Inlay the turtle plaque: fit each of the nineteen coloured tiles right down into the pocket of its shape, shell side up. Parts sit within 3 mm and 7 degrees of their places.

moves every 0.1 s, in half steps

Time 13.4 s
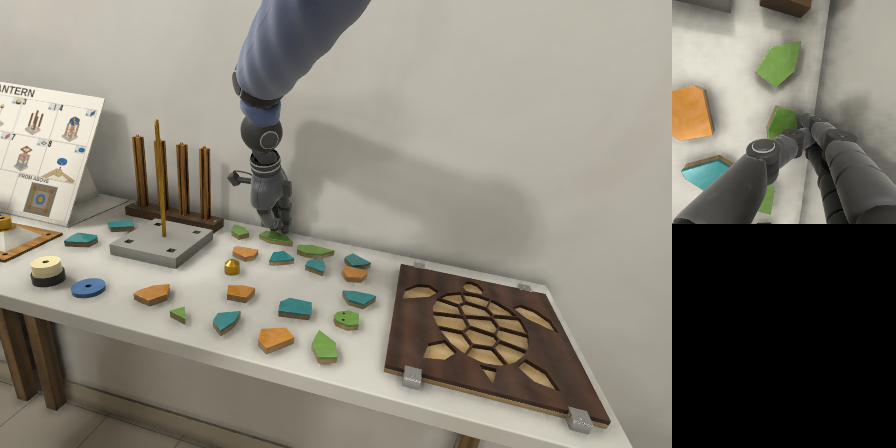C523 R475596457507593536521464591000t500528669i515531690m485531690e505470333

R491496469t500512490
R491498462t500514487i500490499
R491498464t500511490m500490499
R490498467i500490500m500490500
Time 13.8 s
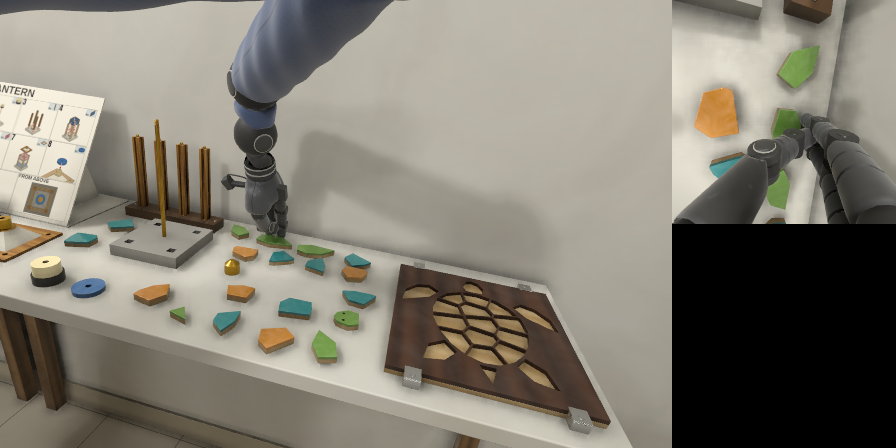C523 R474596450507593536521463591000t500529668i515532689m485532689e508473327

R492496470
R492492479i500490499
R496486491t500510491m500488498
R499478498t500514487i500489498m500491499
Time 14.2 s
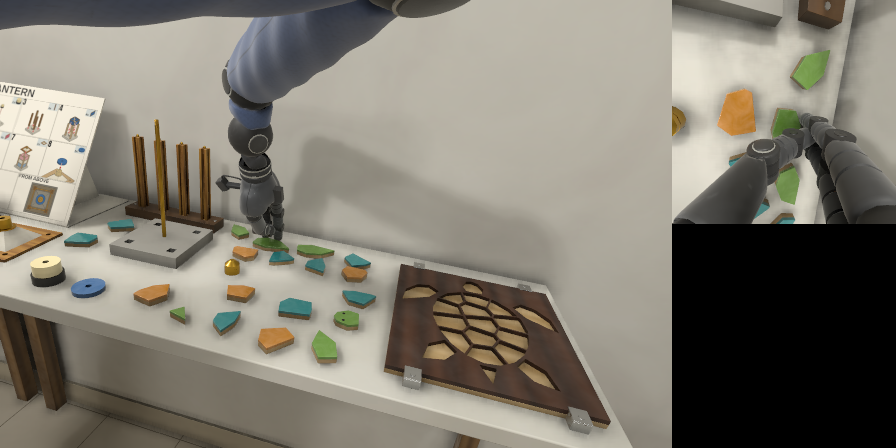C523 R473595446507593536521463591000t500528669i515531690m485531690e510475323

R500470500t500510492i500491498
R510460506t500512491m500492499
R533452517m500489498e503502492
R540456523t500510492i500491499m500491498
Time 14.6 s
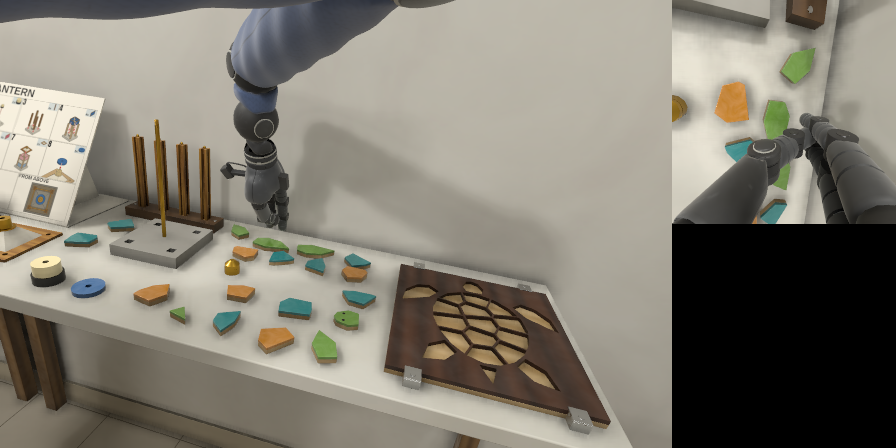C523 R475589447507593536521463591000t500529669i515531689m485532690e510475321

R524476513t500511491
Rt500509492i500491500
Rm500490499
hold
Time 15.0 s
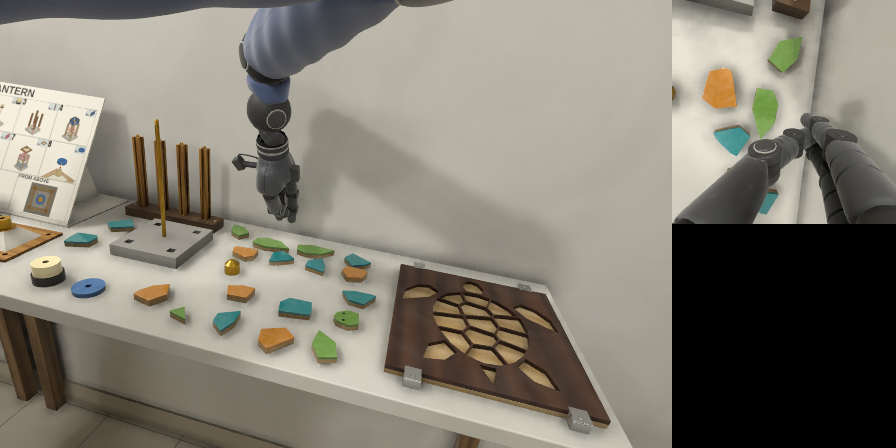C523 R479585450507593536521464591000t500529669i515532690m485531689e510474321

R496492497i500490499
R494482501i500489498m500491500
R483472506i500490498
R464466513t500510492
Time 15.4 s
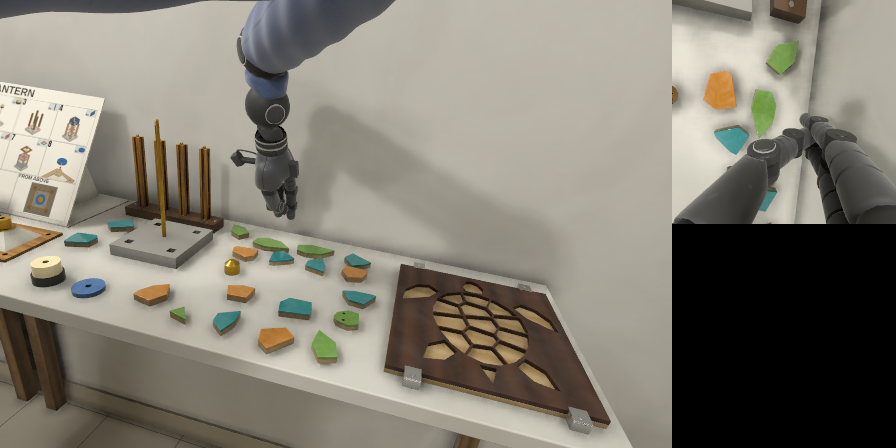C523 R479583450507593536521463591000t500529669i515531690m485532690e510472322

R443472524i500491499
R425484532t500510493m500491499
R421500534m500489498
R432514529i500491500m500491499
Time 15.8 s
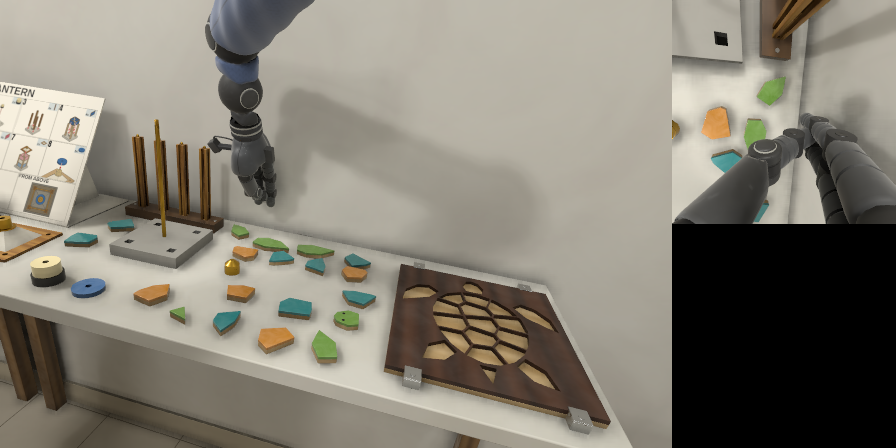C523 R464579457508593536521464591000t500529669i515532690m485532690e502461335

R452520519m500489498
R473522509i500488499m500488498
R489516501503500501500i500489499m500491499
R497506499i500491499m500491500
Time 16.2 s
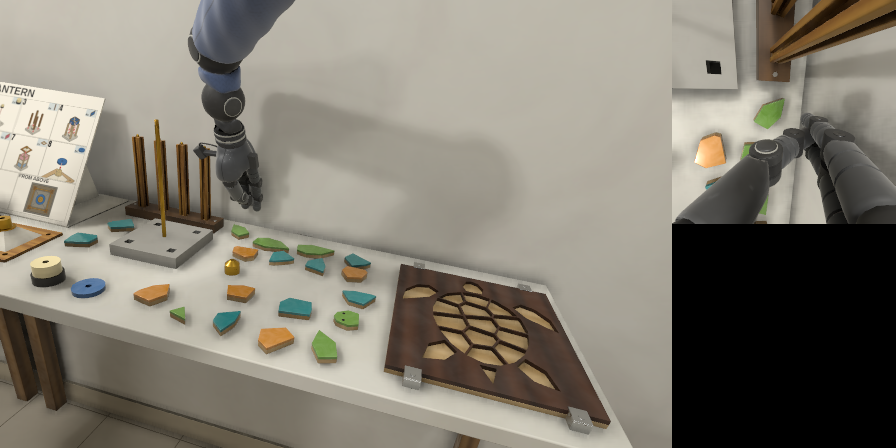C523 R457584460508593536521463591000t500529670i515532691m485531690e498459342

Rt500509493i500490499
Ri500491499
R496496497i500490498m500491499
Ri500491498m500490499
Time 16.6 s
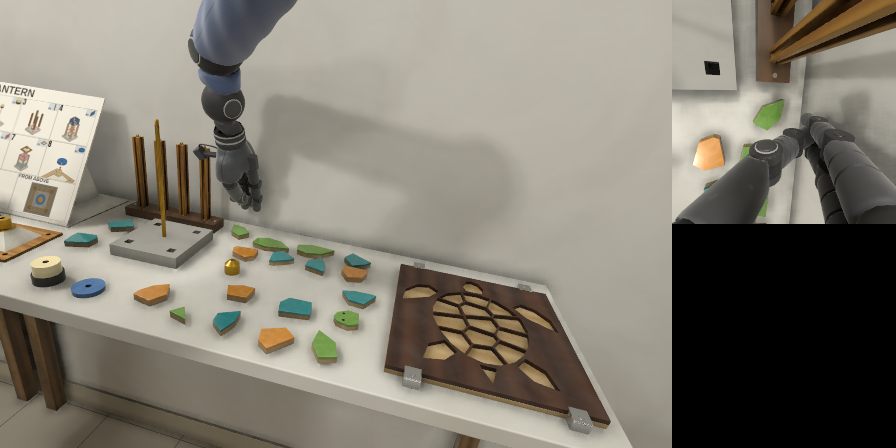C523 R457584461508593536521463590000t500529670i515532691m485533691e498460342

Ri500490498
R499502498i500488498m500490498
R497508499t500510493i500491500
R496516497
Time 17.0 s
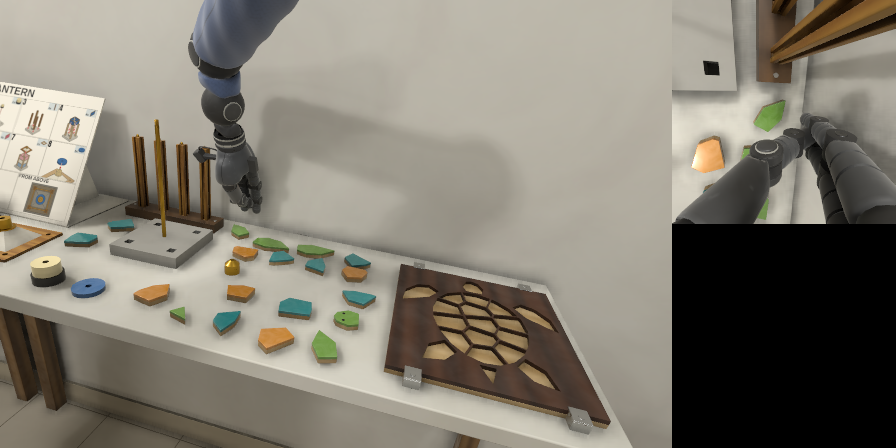C523 R457586461508593536521463590000t500529670i515533690m485532690e498460342

R496522497
R496526497t500509493i500490499
R497526499t500513489i500489499m500488499
R499524498t500509493m500490500
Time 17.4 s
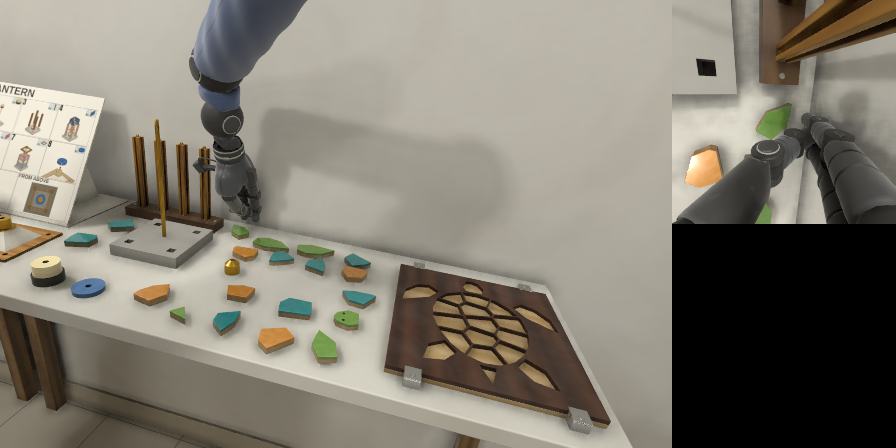C523 R456592461508593536521463591000t500530670i515533691m485533690e497462345

R498522496t500513489i500489498m500488499
R497514490t500509493i500490498m500488499
R496506482t500511491i500489498m500490499
R492498475t500512491i500490499m500490499
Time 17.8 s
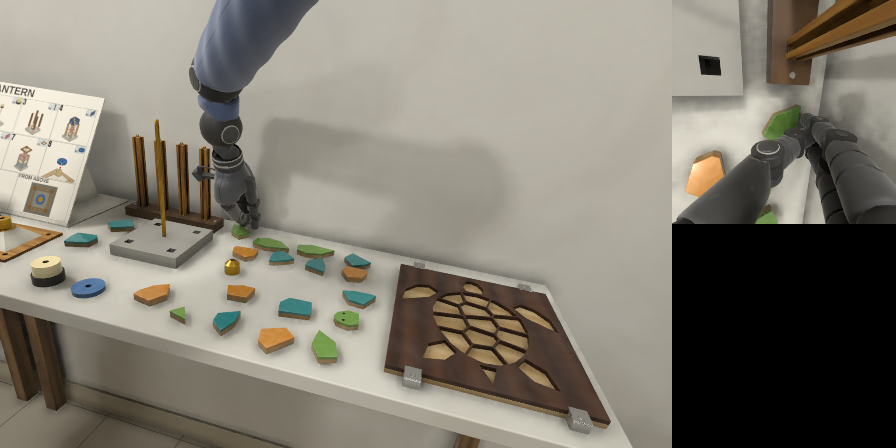C523 R456596459508593536521463590000t500530670i515532690m485533691e498463345

R490496471t500511492
R491496469t500514489i500488499
R492498466t500511492i500489499
R490498467i500488499m500489498
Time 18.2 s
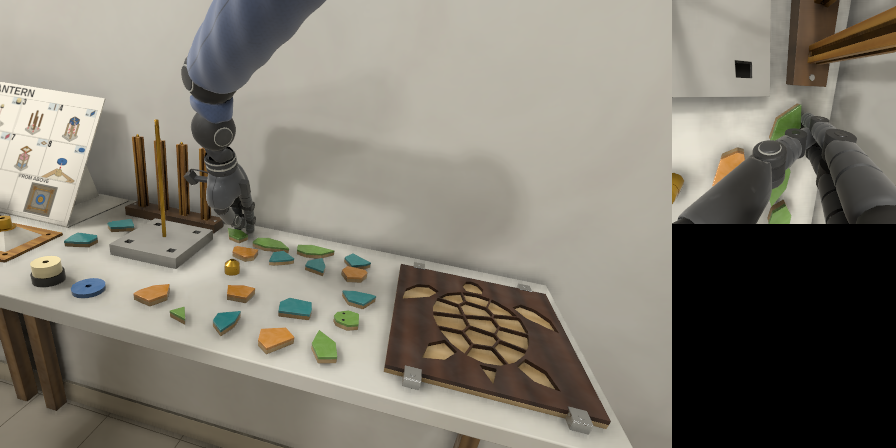C523 R455596452508593536521463590000t500530670i515533690m485534691e500465340

R492496470t500512490m500490498
R491496473i500489500m500489498
R493496477t500510492i500488499
R496490487t500512491i500489499m500489499
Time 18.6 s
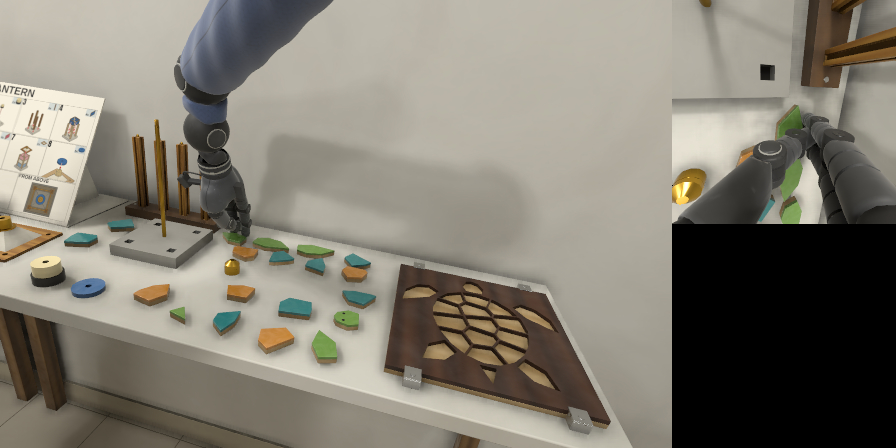C523 R453595447508593536521463590000t500530670i515534691m485533690e503466336

R499482498t500510493i500489499
R498474501i500489498
R497466499497500499500t500511491m500489500
R495462498492500502500t500511492
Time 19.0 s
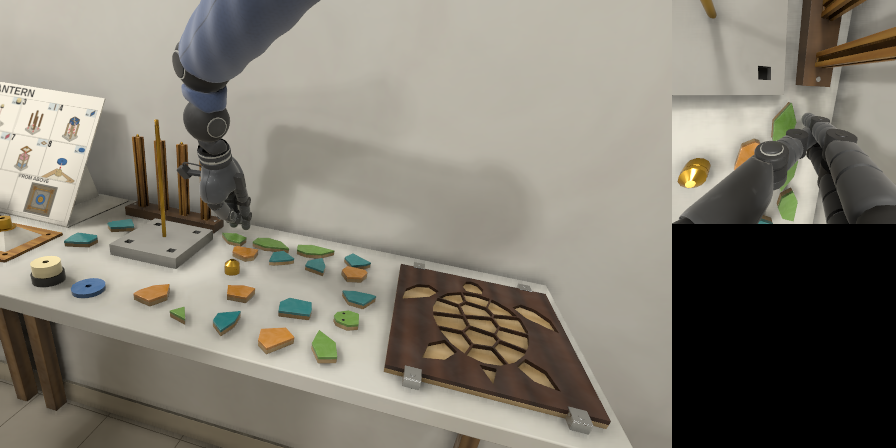C523 R453590447507593535521464591000t500531670i515534690m485535691e503465335

R488462499484500503500t500511491i500487498m500487499
R485466496478500504500i500489499m500488499
R480470496471500505500t500510492
R480480496470500506500t500511492i500489500
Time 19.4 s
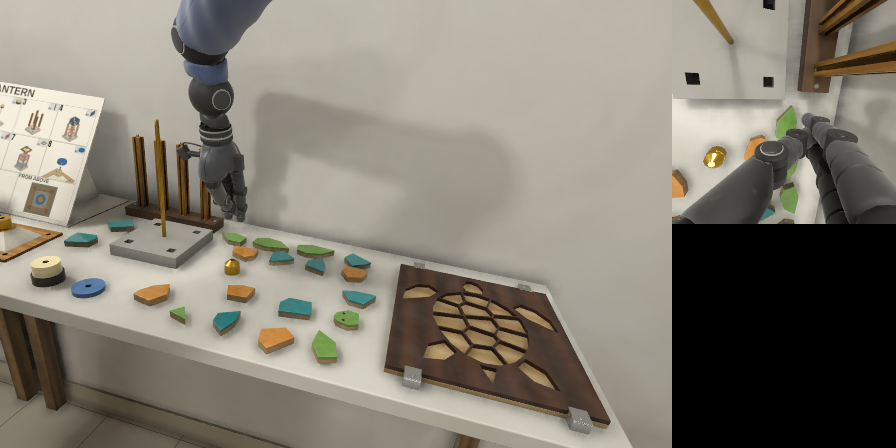C523 R450584447504598519522481596000t500531670i515534690m485535691e496456342

R480490496470500506500i500487499
R482494495474500506500i500489500m500488498
R485494496478500504500t500510492
R491496495
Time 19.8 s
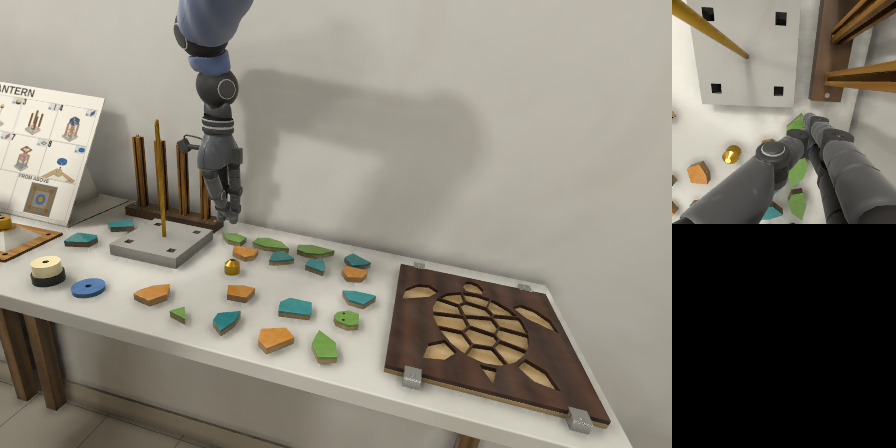C523 R446584446500600501522499598000t500531670i515536691m485534690e487450353

R496496495496500500500t500510493i500489499m500488498
Rt500510492m500487498
Ri500489498m500489499
R497498499t500509493m500489500
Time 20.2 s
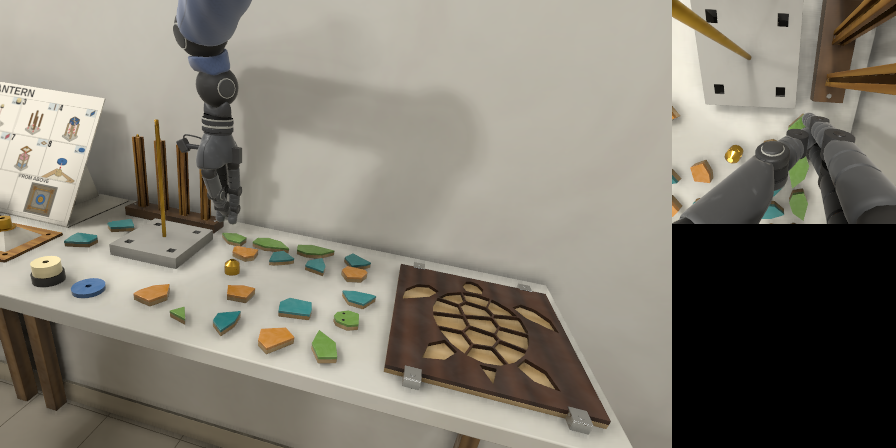C523 R446584445500600500522500598000t500531670i515535691m485534690e486450354

Rt500510493i500489498
R497498499t500510492i500487498m500487499
Rt500510492i500489499m500488499
R499498498t500509493i500489499m500488499
Rt500510493i500487499
Ri500489500m500488498
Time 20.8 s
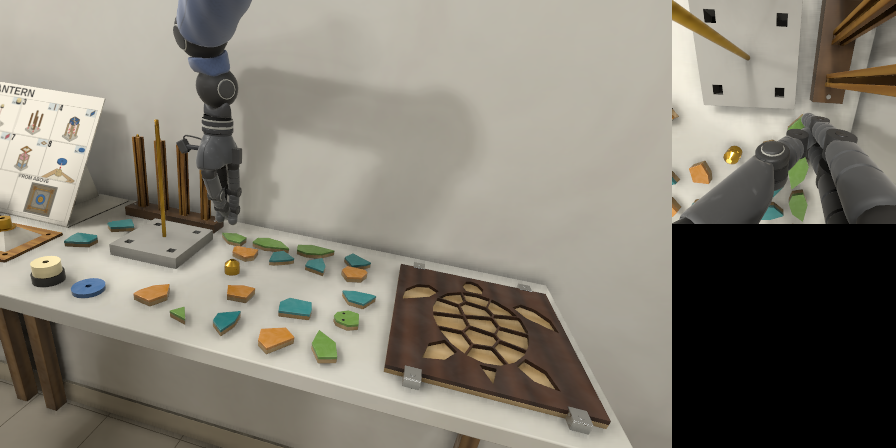C523 R446584446500600500522500598000t500531670i515534690m485535691e486450354

Ri500489500
Rt500502498i500488500m500487498
Rt500473513i500505500m500505500
Rt500434519i500532497m500534498
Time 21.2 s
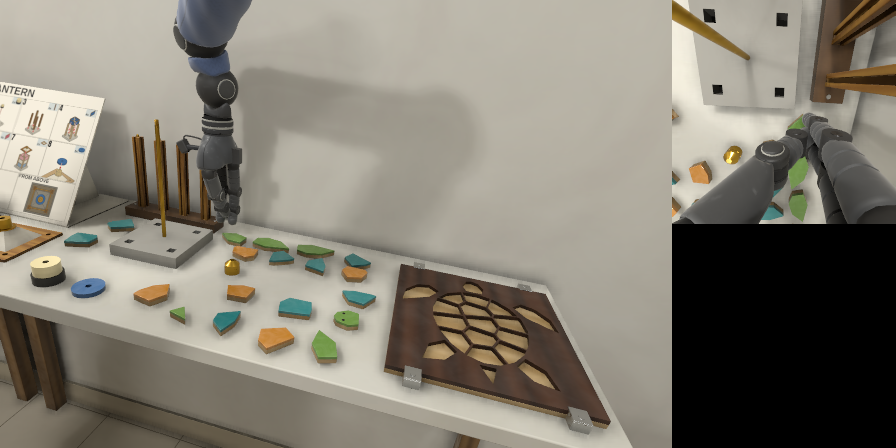C523 R446584446500600500522500598000t500528672i515535691m485533690e486450354

Rt500397512i500550491m500556490
Rt500404496i500550488m500554487
Ri500532489m500532489
Rt500468489i500520491
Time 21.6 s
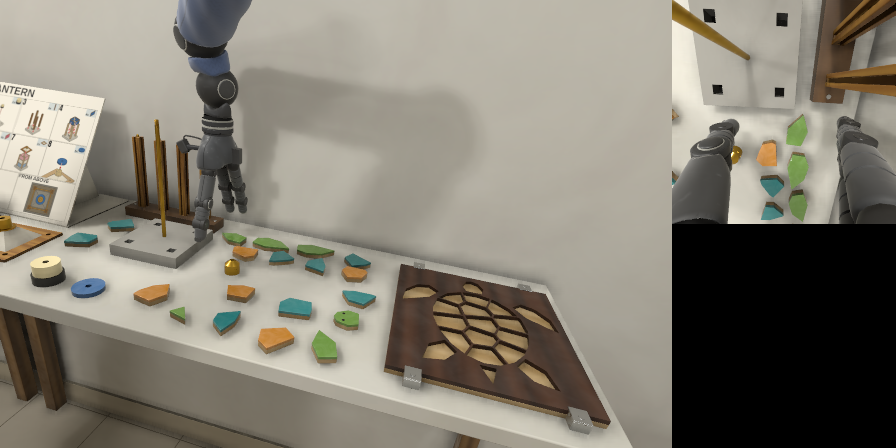C523 R446584446500600500522500598147t500419682i515586682m485590680e486450354

Ri500511495m500504498
Rt500495498m500500499
Rt500506501i500493499m500491500
R497494499t500512501i500486500m500487500
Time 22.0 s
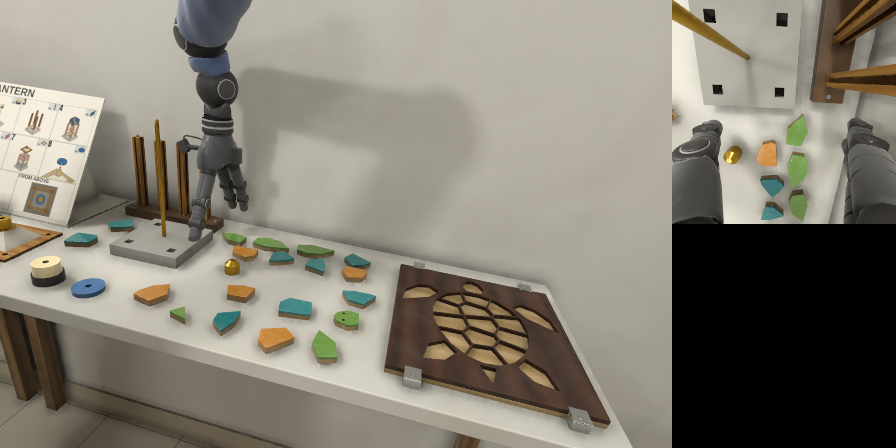C523 R446584446500600500522500598152t500406677i515594678m485592679e486450354

Rt500511500i500487499m500490499
Rt500507499i500494498m500492499
Rt500506499i500492499m500491499
Rt500506499i500490499m500490499
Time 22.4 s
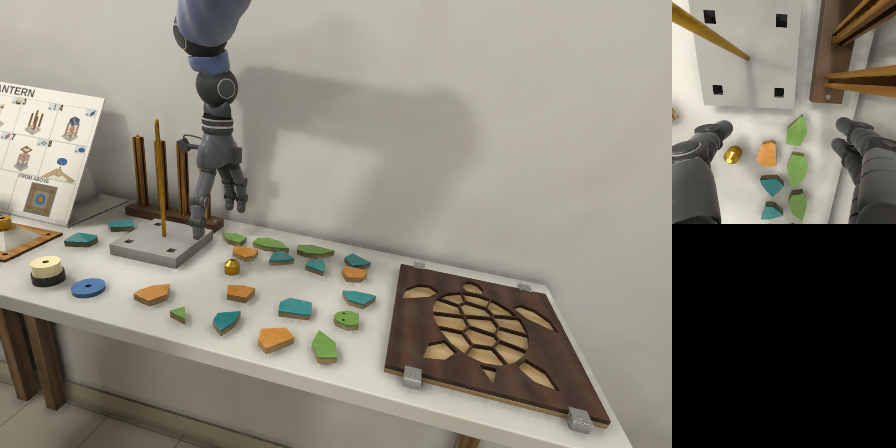C523 R446584446500600500522500598133t500421677i515577679m485576678e486450355

Rt500507499i500489500m500489500
Rt500507500i500489500m500488500
Rt500508500i500488500m500487500
Rt500508500i500489500m500488500
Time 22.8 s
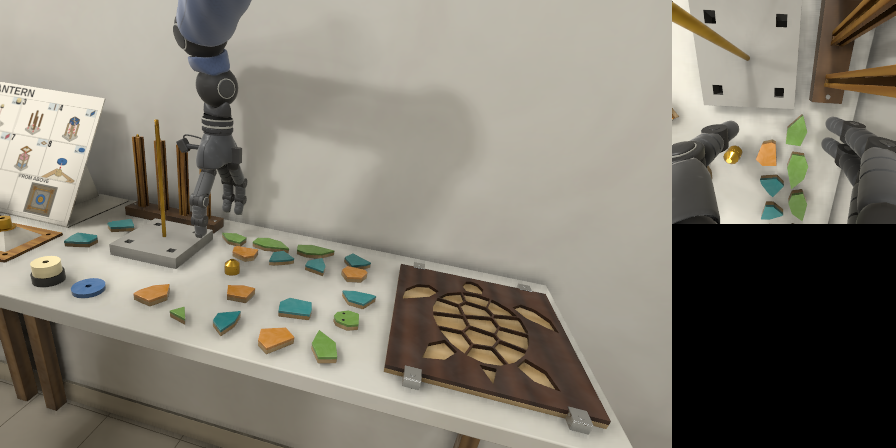C523 R446584446500600500522500598109t500430677i515562678m485561678e486450355

Rt500508500i500489500m500488500
Rt500508500i500488500m500488498
Rt500509500i500488497m500488494
Rt500509500i500488491m500488488
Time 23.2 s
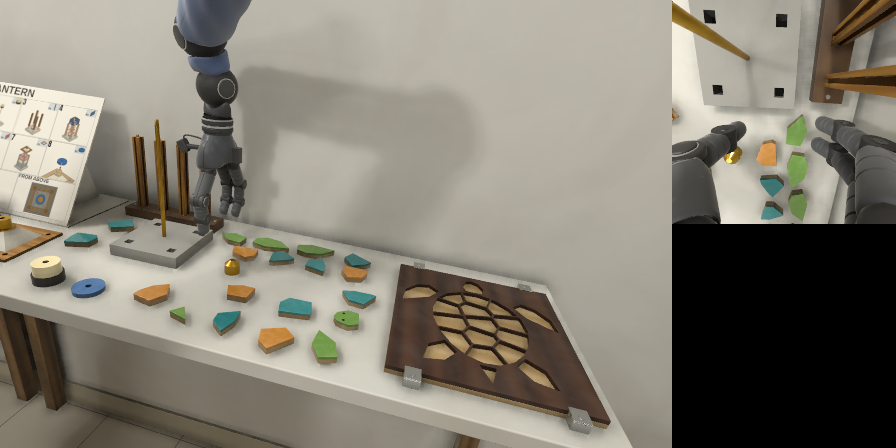C523 R446584446500600500522500598085t500440677i515548678m485546676e486450355

Rt500510499i500488484m500487484
Rt500509499i500489485m500489488
Rt500511493i500491491m500497494
Rt500512488i500496497m500497499
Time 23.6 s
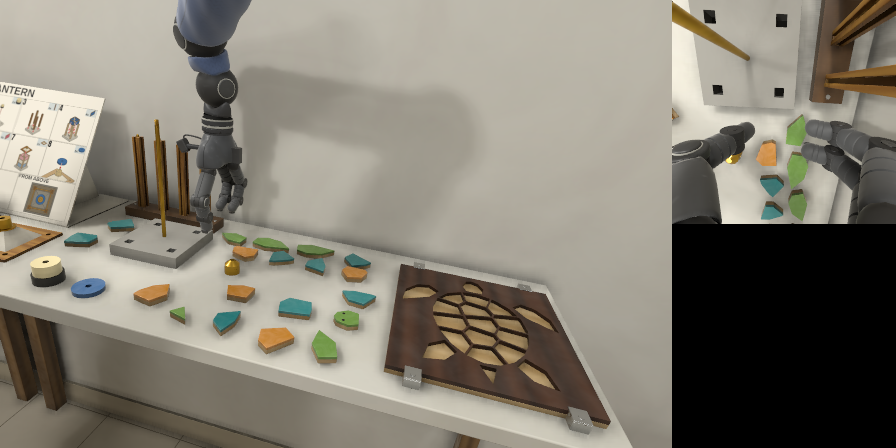C523 R446584446500600500522500598058t500452675i515533661m485532660e486450355

Rt500513484i500497499m500498500
Rt500511490m500499500
Rt500505500i500495498m500496498
Rt500495505i500499500m500499500
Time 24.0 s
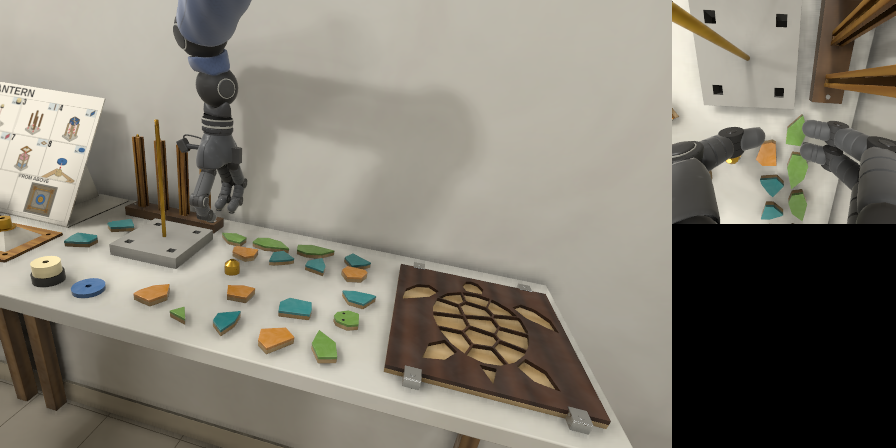C523 R446584446500600500522500598041t500466661i515530660m485530660e486450355

Rt500499498
Rt500502495
Rt500505495
hold
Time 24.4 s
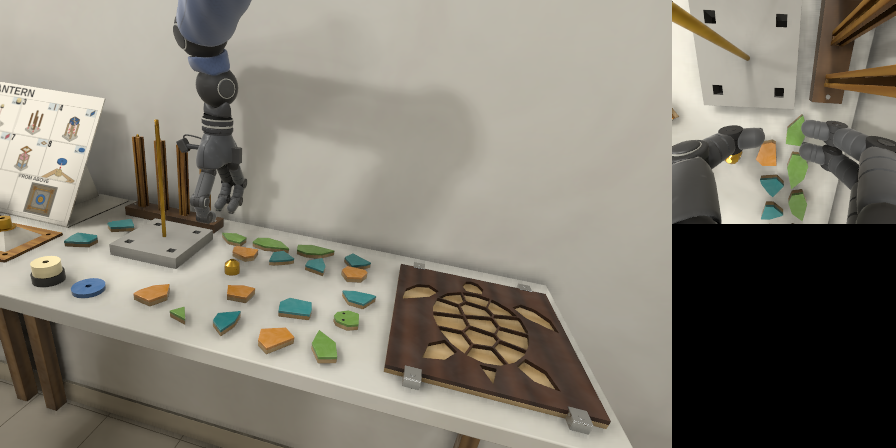C523 R446584446500600500522500598041t500466659i515529660m485530660e486450355

Rt500502499
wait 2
R499494498
hold
R499492498
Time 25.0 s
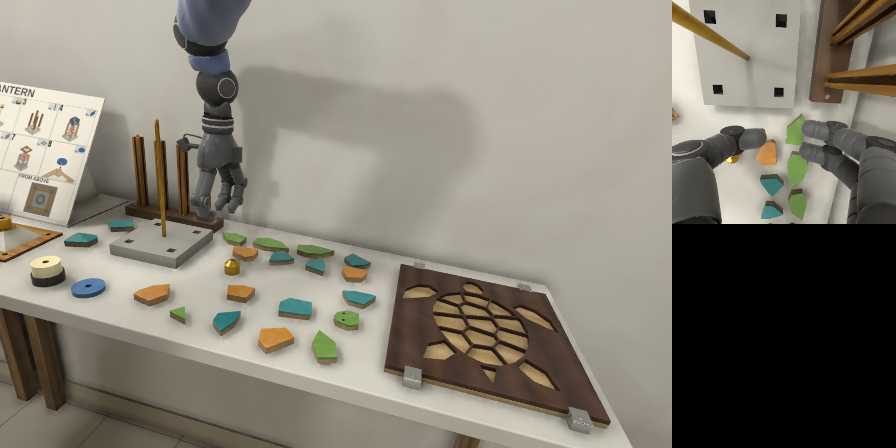C523 R446583446500600500522500598039t500468659i515529660m485530660e486450354

R500492500
R502492499
R502494499
R503494501
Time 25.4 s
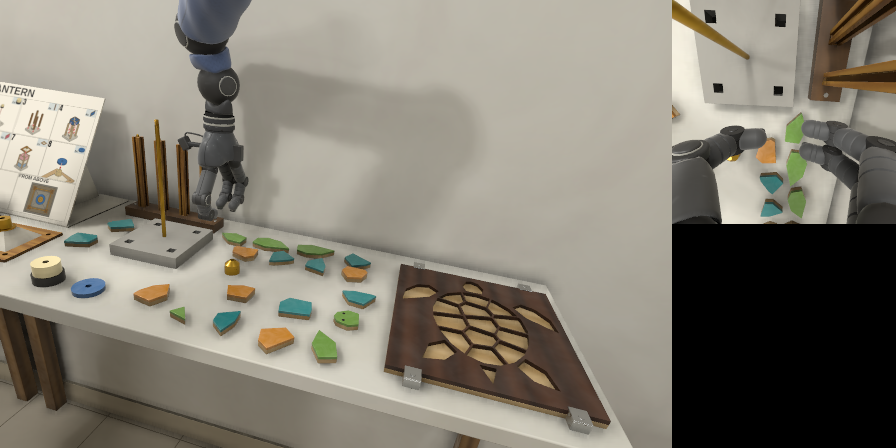C523 R447582446500600500522500598039t500468659i515529660m485530660e486449354

R504494503
R504496503
R504496503
R506496504
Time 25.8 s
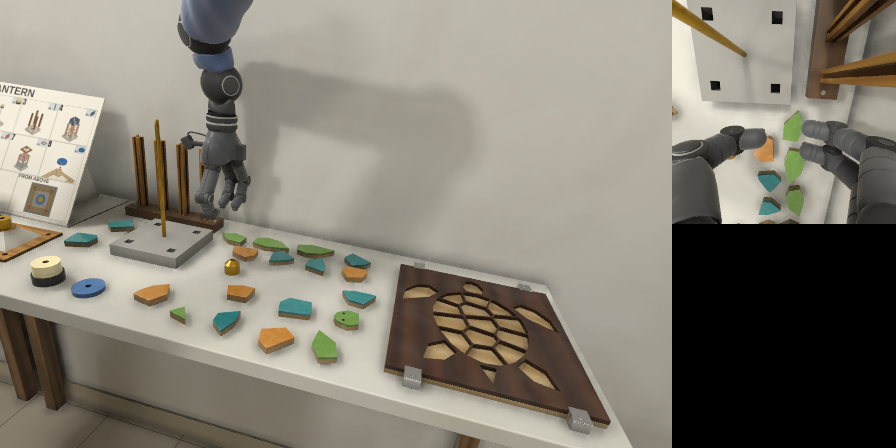C523 R448582447500600500522500598039t500468659i515529660m485530660e486449354

R506494504e504512505
R506496504500502500500
R507498505
R505498506
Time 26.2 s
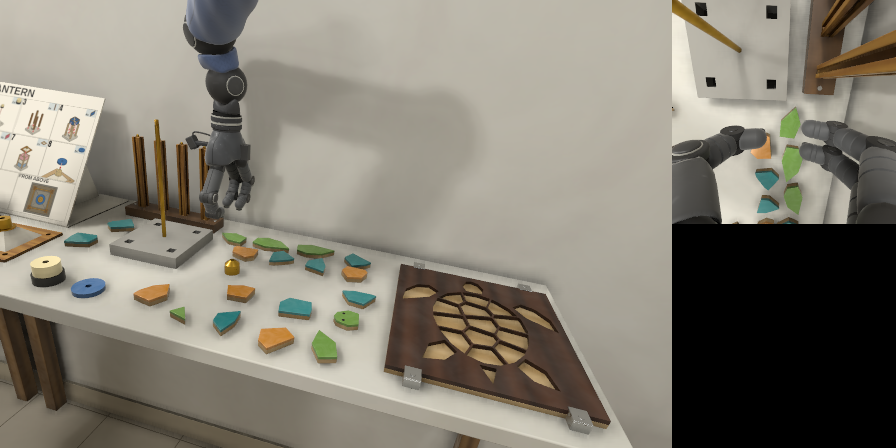C523 R450582449499600500523500597039t500468659i515529660m485530660e486450355

R505498506
R504502505
R506506504
R505506502
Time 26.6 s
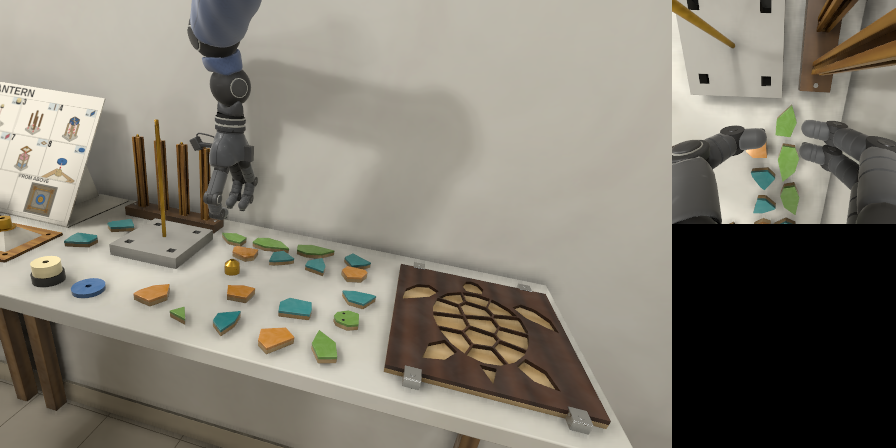C523 R452583450500600500523500597039t500468659i515529660m485530660e486451356

R503506501
R500506500
R500506500
R500506500
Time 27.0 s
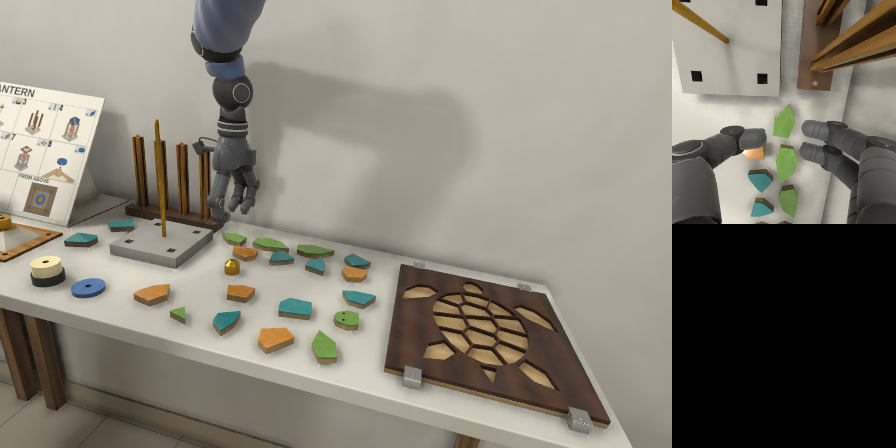C523 R452586451500600500523500597039t500468659i515529660m485530660e486452357

R499506498
R499504498
R499504498
R499504498
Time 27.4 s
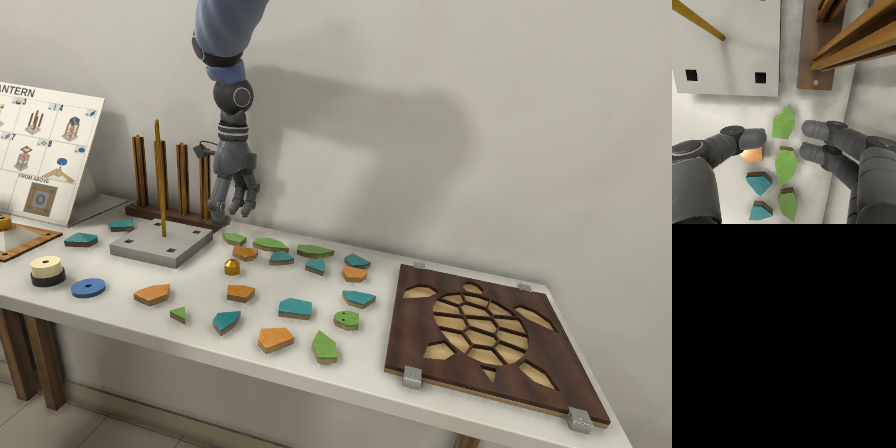C523 R453587451500600500523500597039t500468659i515529660m485530660e486452357

R499504498
R499502498
R499502498
R498502496
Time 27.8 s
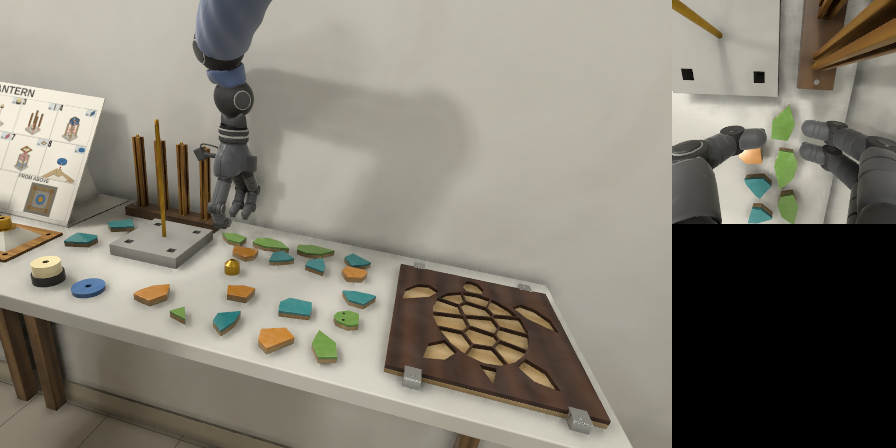C523 R453589451500600500523500597039t500468659i515529660m485530660e486453358

R496502497
hold
R499498498
R499498498
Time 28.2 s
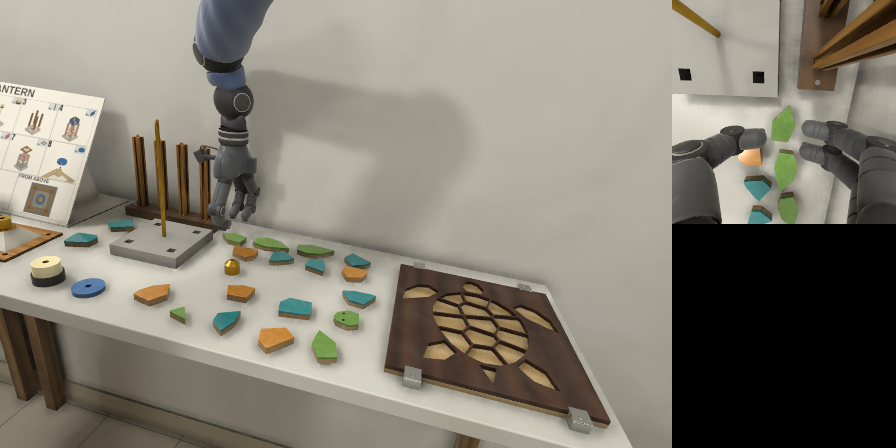C523 R453590451500600500523500597039t500468659i515529660m485530660e486453358

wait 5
R498496496
hold
hold
R496512497500506500500
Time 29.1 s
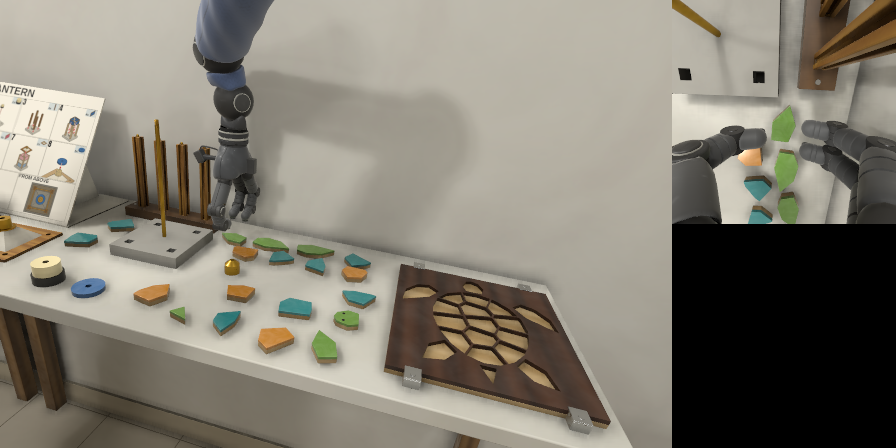C523 R453590451500600500523500597039t500468659i515529660m485530660e486454358

R496528495501508502500
R496538497501506502500
R498536496
R499528498
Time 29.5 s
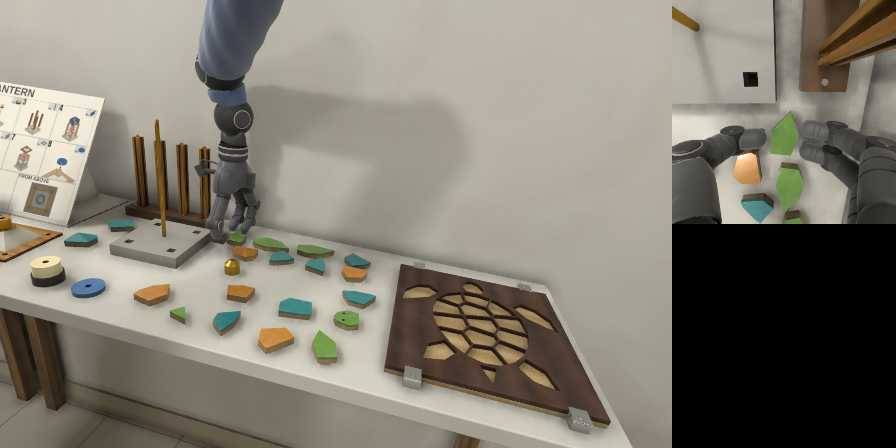C523 R452597451499600500527501596039t500468659i515529660m485530660e486457360

R499520498
R496514497
R496508497
R498504496
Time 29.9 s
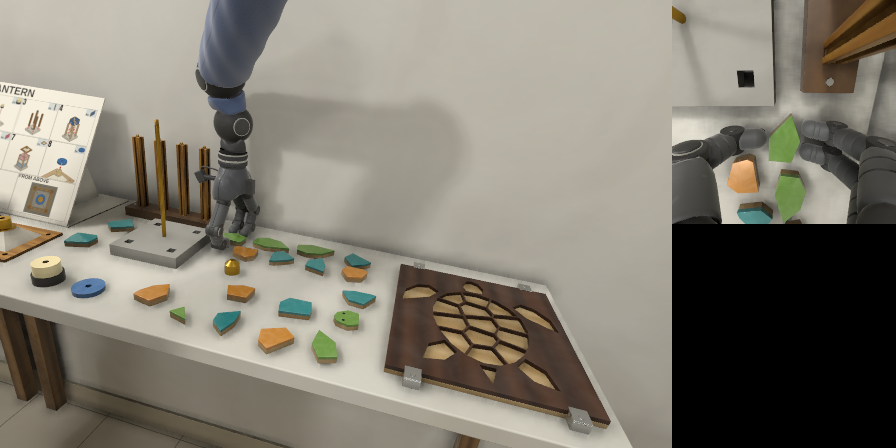C523 R452601451499600500527500596038t500468658i515529660m485529660e486459361

hold
Ri500501501
Rm500501501
R498500496
R496488497i500502501
R496476497
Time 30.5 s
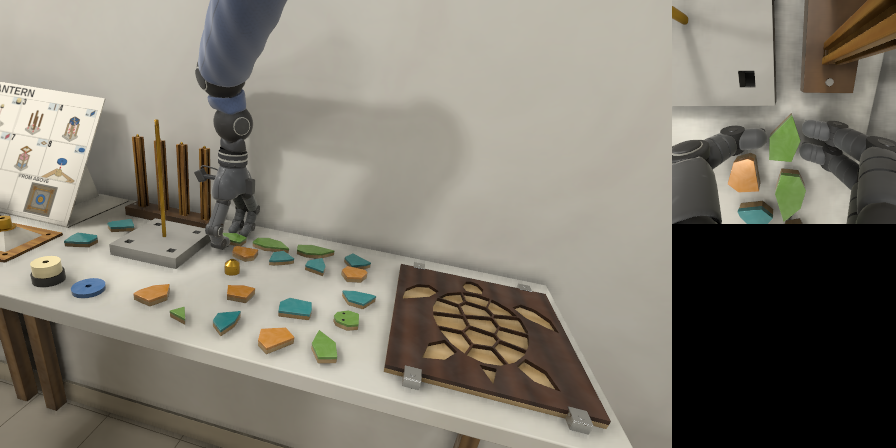C523 R452600451499600500527500596039t500468658i515530660m485530660e486459361

R497476499i500501500
hold
Ri500499500
R497496499499500498500
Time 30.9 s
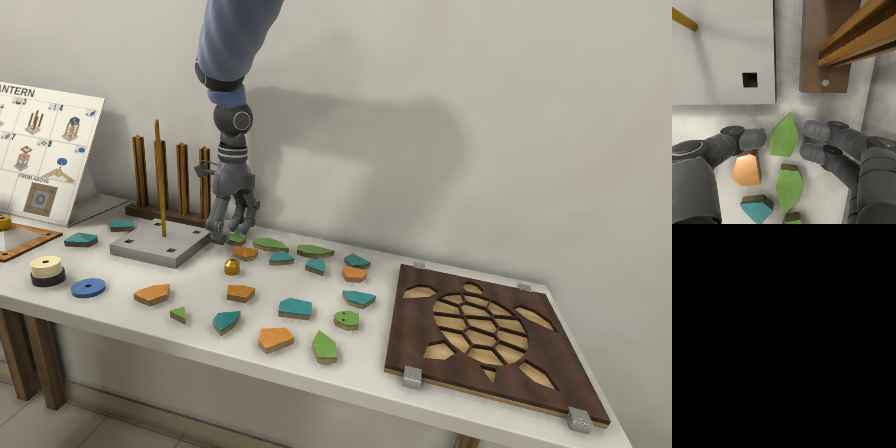C523 R452598451499600500527500596039t500468658i515530660m485530660e486458360

hold
hold
Rt500504500i500496500m500495500
Rt500510500i500495500
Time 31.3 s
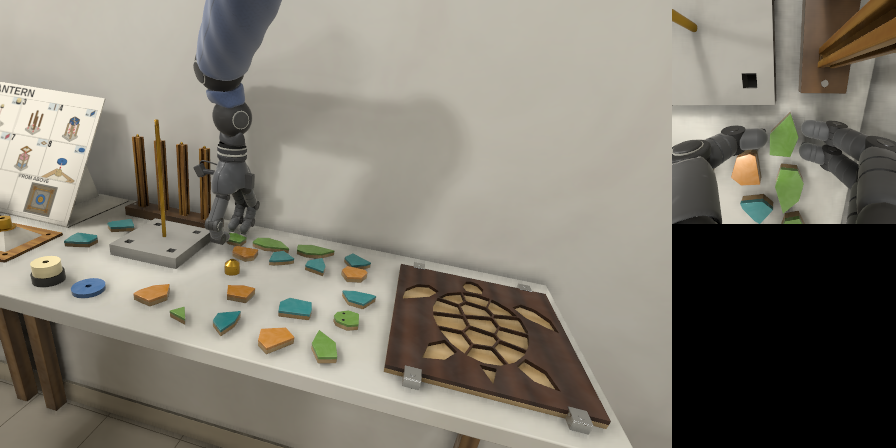C523 R452598451499600500527500596035t500470658i515528660m485528660e485457360

Ri500495500m500495500
Rt500502500i500495500m500495500
Rt500501500i500495500m500495500
Ri500495500m500495500
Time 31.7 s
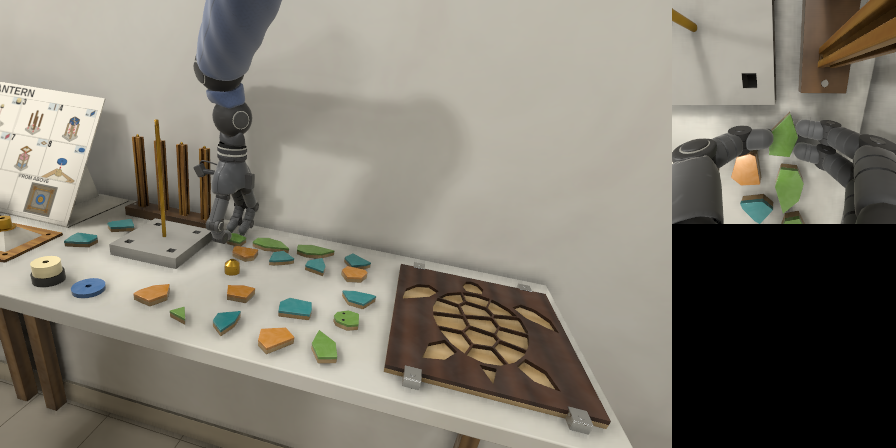C523 R452598451499600500527500596024t500476658i515522660m485523661e485457361

Rt500502500i500497500m500499500
Rt500498499i500500499m500499499
Rt500500499i500499499m500498499
Rt500501499i500498499m500497499
hold
